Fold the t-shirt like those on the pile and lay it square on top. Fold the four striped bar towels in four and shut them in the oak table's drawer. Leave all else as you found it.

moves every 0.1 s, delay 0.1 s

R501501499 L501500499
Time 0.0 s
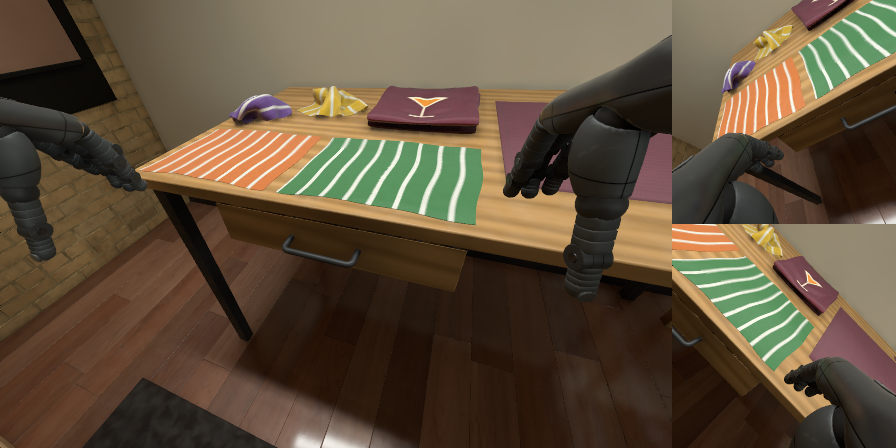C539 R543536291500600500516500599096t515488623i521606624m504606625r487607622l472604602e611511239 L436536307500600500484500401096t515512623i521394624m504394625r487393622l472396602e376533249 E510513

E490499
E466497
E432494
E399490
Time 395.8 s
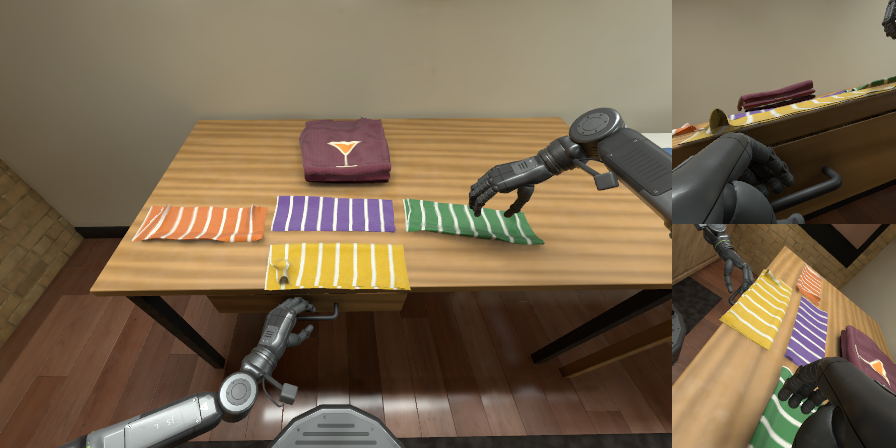C549 R595611358500600500401500512053t515513624i521581625m504581625r488581621l472584609e621563283 L488662316552571548500556417028t515475624i521432626m504431626r488431621l473429610e398616238 E500546

hold
hold
Lt500496501i500506500m500506500r500504500l500505500
hold
Lt500496500i500506499m500506499r500504500l500505500
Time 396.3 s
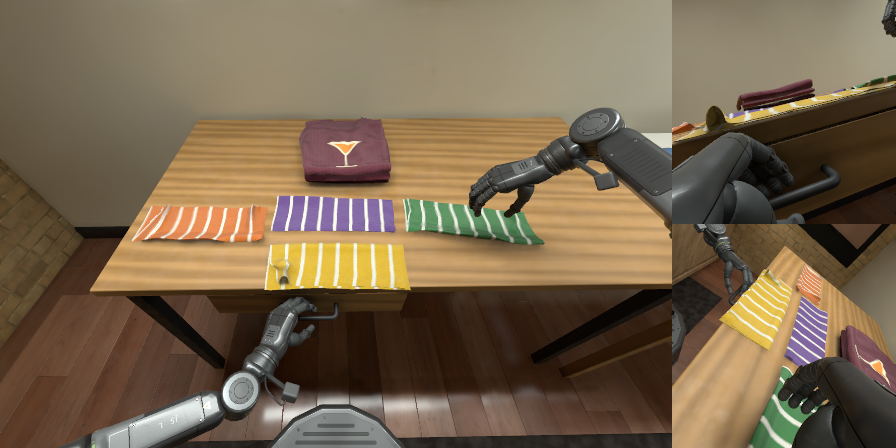C549 R595611358500600500401500512053t515513624i521581625m504581625r488581621l472584609e621563283 L488663316552571548500556417024t515473624i521435626m504434626r488433621l472431610e399616238 E500546

Lt500494500i500506500m500506500r500504500l500506500
Lt500494500i500505500m500506500r500504500l500506500
Li500499500r500504500l500506500
Lt500495500m500506500r500504500l500506500
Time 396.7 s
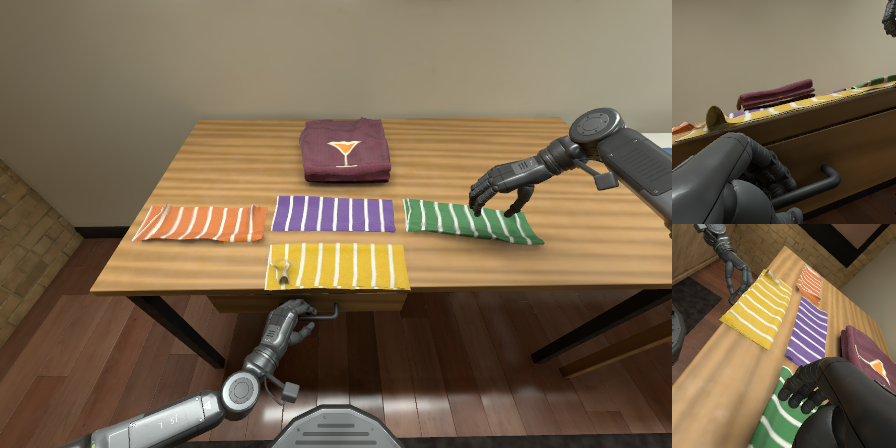C549 R595611358500600500401500512053t515513624i521581625m504581625r488581621l472584609e621563283 L488663317552571548500556417011t515467625i521440626m504441626r488438621l472438610e399616238 E500546

Lt499494499i500499499m500506499r500504500l500506500
Lt499494500m500501499r500504500l500506500
Lt500498499m500502499r500506500l500503499
Lt502486495i499507498m500506497
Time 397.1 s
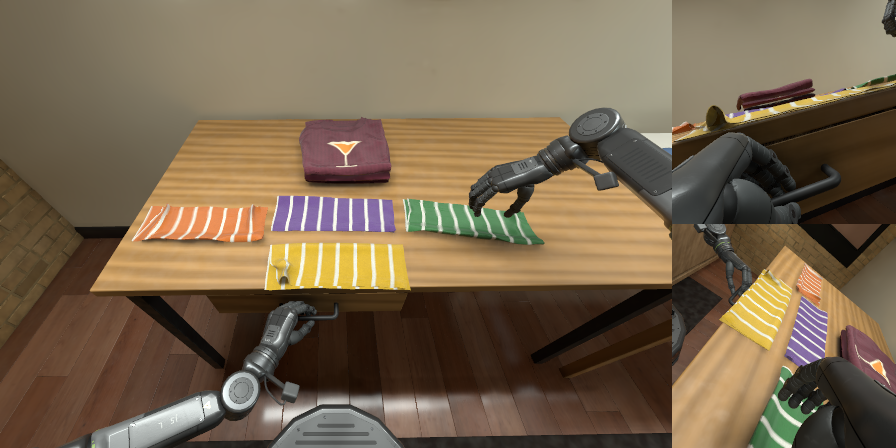C549 R595611358500600500401500512053t515513624i521581625m504581625r488581621l472584609e621563283 L488663316552571548500556417007t515463625i521438625m504443626r488443621l472445610e399616238 E500546

Lt504473487i499515495m500511495
Lt505465481i499519493m500513494
Lt504473487i499515495m501510495
Lt503477489i499514495m501508496r500501500
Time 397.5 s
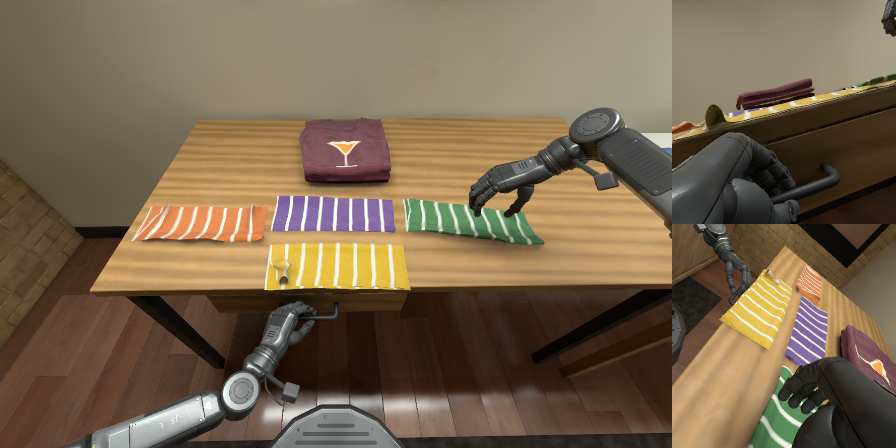C549 R595611358500600500401500512053t515513624i521581625m504581625r488581621l472584609e621563283 L488663316552571548499556417002t515460624i521439625m503446625r488447621l472446609e399616238 E500546

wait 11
L499498499
hold
Lt503475488i500515494
Lt503471486i500516493m501509495
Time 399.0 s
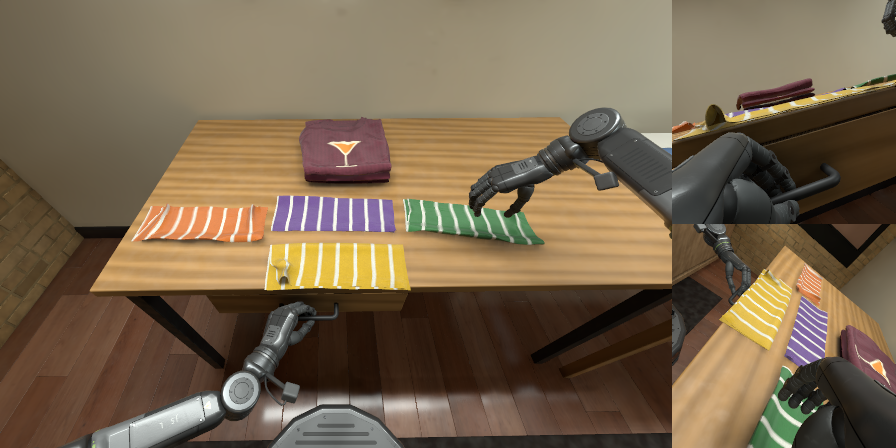C549 R595611358500600500401500512053t515513624i521581625m504581625r488581621l472584609e621563283 L488663316552571548500556417003t515461624i521440625m504446625r488448621l472446609e399616238 E500546

Lt504468484i499518493
Lt504466482i499519492m501510495
L499499498e496498502
L499499496e496497501
L499498493e496497499
L499498491e496497497
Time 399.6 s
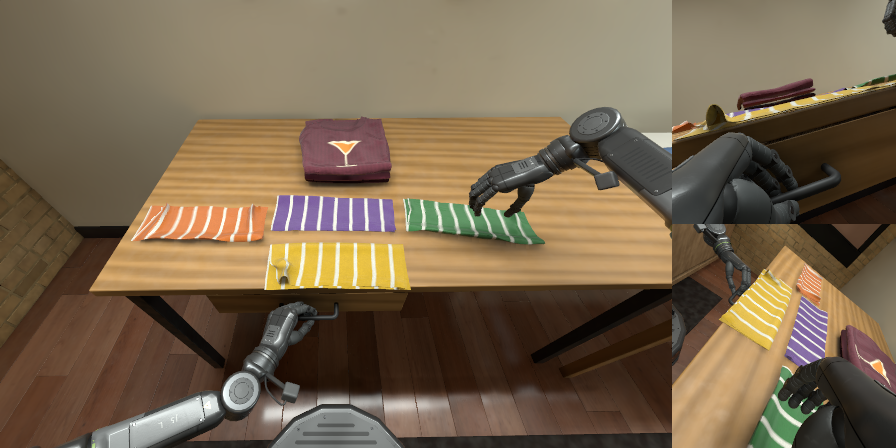C549 R595611358500600500401500512053t515513624i521581625m504581625r488581621l472584609e621563283 L488663316552571548500556417002t515461624i524440625m504446626r488448621l472446609e399616238 E500546

L500499488e495497495
L500499485e495497494
L500498481t505467482i496519492m501512493l501501500e494496492
L500498478r501505498e494496491
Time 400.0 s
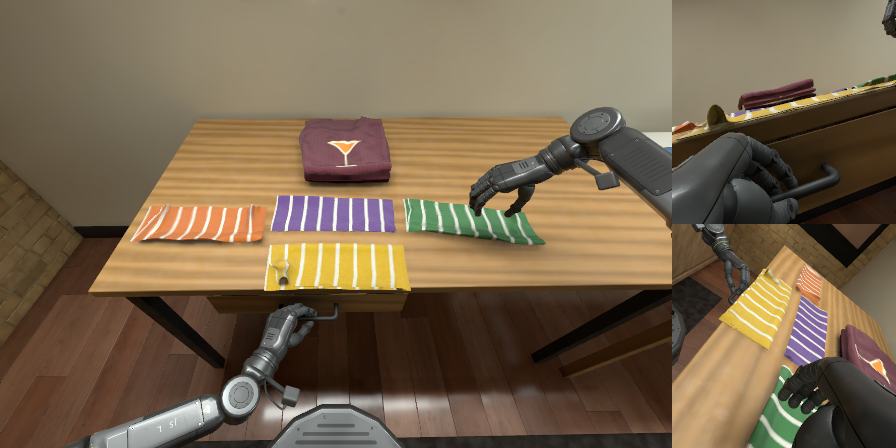C549 R595611358500600500401500512053t515513624i521581625m504581625r488581621l472584609e622563282 L488663314552570548500556417003t515459623i524438625m503444627r488447622l472445609e398616236 E500546

L500498478e494496491
L499499478e494496491
L499499480
R499500498 L499499484
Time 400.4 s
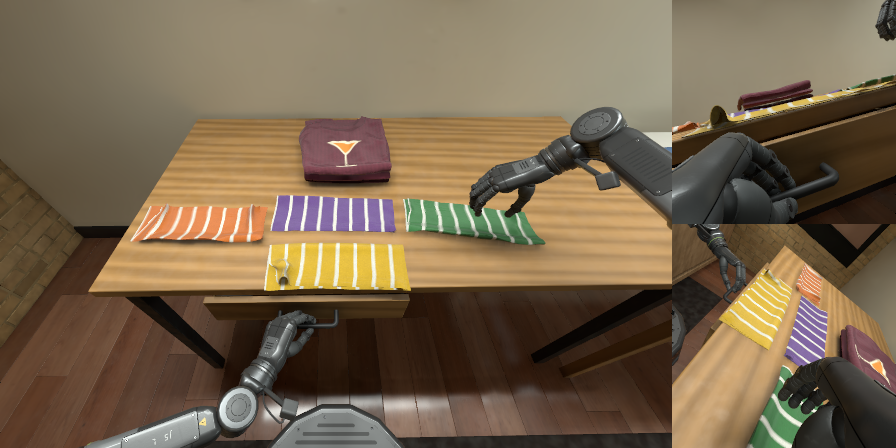C549 R595611358500600500401500512053t515513624i521581625m504581625r488581621l472584609e622563282 L488663309552570548500556417003t515458623i521438625m502444627r488448621l471444609e397615234 E500546

hold
hold
hold
L499499488
L499499483
